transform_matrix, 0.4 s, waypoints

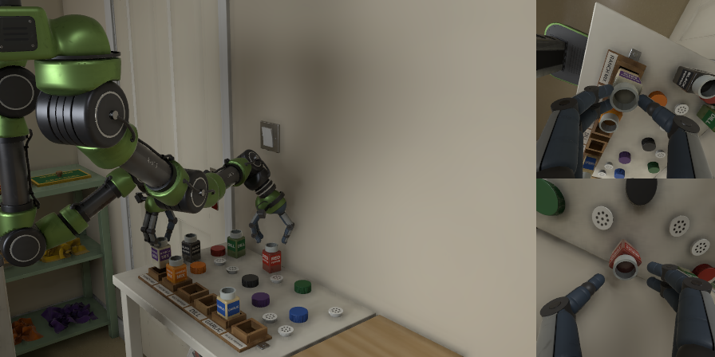R 716 44 956, 9 9 -99, -59 81 2, 58, tips 0 -38 145, 12 37 147, -12 37 146. L 439 209 972, -2 -1 -100, 96 30 -2, 31, tips 0 24 145, 12 -24 146, -12 -23 146. Base. Camera -296 -1220 1596, 60 75 -27, 78 -62 -1
right matrix: -0.801 -0.591 0.093 0.716 -0.585 0.806 0.089 0.044 -0.128 0.017 -0.992 0.956; gripper: 0.058; thumb: 0.000 -0.038 0.145; index: 0.012 0.037 0.147; middle: -0.012 0.037 0.146
left matrix: -0.296 0.955 -0.015 0.439 0.955 0.296 -0.009 0.209 -0.004 -0.017 -1.000 0.972; gripper: 0.031; thumb: 0.000 0.024 0.145; index: 0.012 -0.024 0.146; middle: -0.012 -0.023 0.146
base: 0.000 0.000 0.000

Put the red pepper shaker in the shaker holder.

right matrix: -0.795 -0.600 0.088 0.716 -0.594 0.799 0.092 0.044 -0.126 0.021 -0.992 0.956; gripper: 0.059; index: 0.012 0.038 0.147
left matrix: -0.279 0.960 -0.025 0.439 0.960 0.280 -0.001 0.209 0.006 -0.024 -1.000 0.962; gripper: 0.016; thumb: 0.000 0.012 0.141; index: 0.012 -0.014 0.143; middle: -0.012 -0.014 0.144
